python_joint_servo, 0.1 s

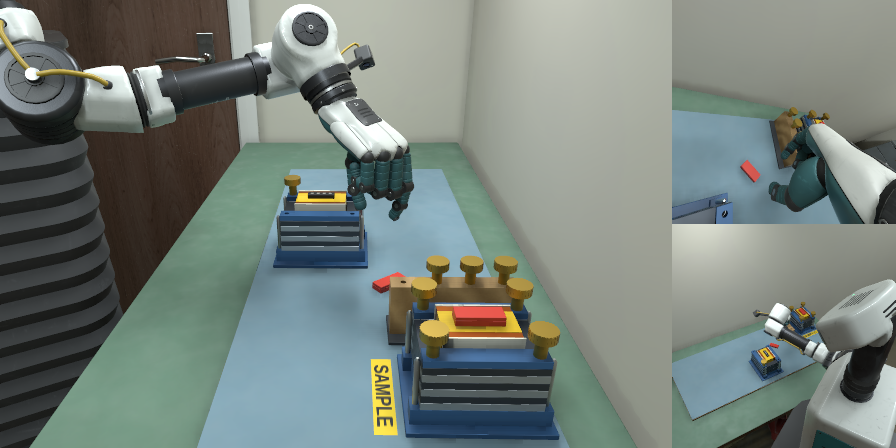R joints 12 34 84 0 -81 65, 445 -550 133, 0 0 -100, 38 -93 0, 22, tips 15 21 124, 16 73 125, 6 43 74, -10 40 66, -22 39 60. Torso joints 449. Base. Camera 97 -1089 398, 43 80 -41, 88 -48 -1
arm.servo_j([0.215, 0.602, 1.465, 0.002, -1.415, 1.133])
arm.gripper.move(0.022)
arm.move_thumb(0.015, 0.021, 0.124)
arm.move_index(0.016, 0.073, 0.125)
arm.move_middle(0.006, 0.043, 0.074)
arm.move_ring(-0.010, 0.040, 0.066)
arm.move_little(-0.022, 0.039, 0.060)
torso.move(0.449)
base.move(0.000, 0.000, 0.000)

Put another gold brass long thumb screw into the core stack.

arm.servo_j([0.308, 0.630, 1.296, -0.003, -1.395, 1.186])
arm.move_index(0.015, 0.072, 0.125)
